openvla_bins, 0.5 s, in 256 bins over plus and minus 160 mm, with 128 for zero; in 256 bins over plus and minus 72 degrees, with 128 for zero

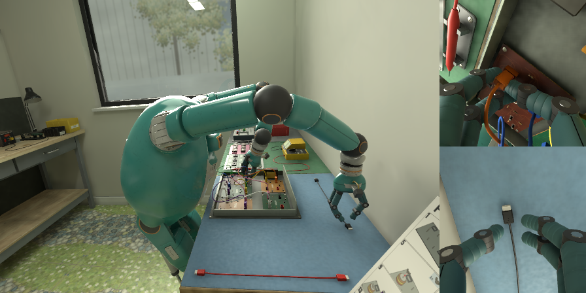R 403 217 762, 8 95 30, -99 4 14, 20, tips 0 -19 145, 12 18 147, -12 18 147. L 128 138 1157, -23 77 60, 33 64 -69, 0, tips 0 0 139, 12 -20 148, -12 3 141. Base. Camera 501, -8 -96 -28

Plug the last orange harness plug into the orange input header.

133 139 128 127 122 126 40 128 128 128 128 128 128 128 128 128 128 124 126 128 128 128 0 128 137 136 128 121 133 128 121 133 128 128 128
